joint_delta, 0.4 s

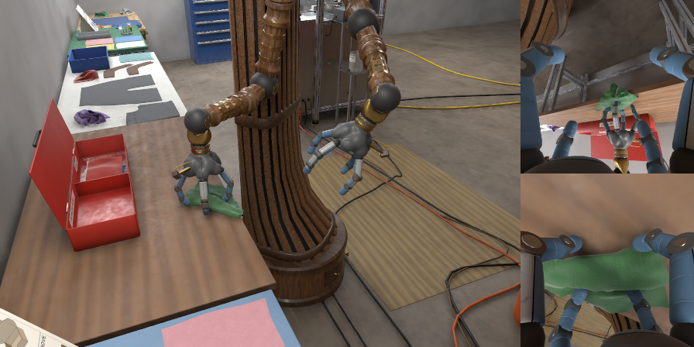R joints 30 -15 63 104 13 -95 144, -30 -652 870, 0 -3 -100, -58 81 -3, 104, tips 0 -62 179, 61 0 178, 0 62 179, -62 0 179. L joints -52 55 -37 26 61 -82 -147, 331 -480 983, -50 -14 -86, 78 -51 -36, 160, tips 0 89 179, 90 0 179, 0 -90 179, -90 0 179. Torso joints 601. Base. Camera 654 -1505 1599, -42 75 -51, 88 47 -3

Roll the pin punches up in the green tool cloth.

R514500483498493516535499t500500500i500500500m499499500r499496501 L498502501495501501498499t500500500i501500499m500500500r500500499 B500500500
